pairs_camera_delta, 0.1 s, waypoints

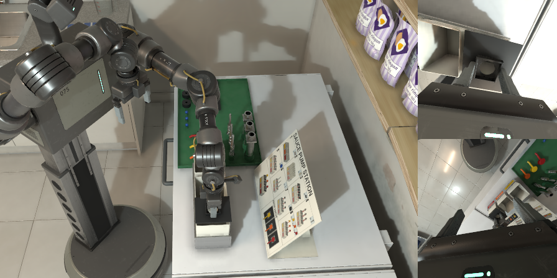R -237 -96 1296, 0 67 74, 58 -60 55, 110. L 15 244 1449, 0 68 73, 5 73 -68, 53. Base. Camera 1434, 0 -67 -74

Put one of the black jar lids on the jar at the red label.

R: position x=+0 y=+0 z=-1 | L: position x=+1 y=+1 z=-1 rotation rx=+0.1 ry=+0.0 rz=-0.1 grip=-5 | base forward=+0 left=+0 turn_left=+0.0
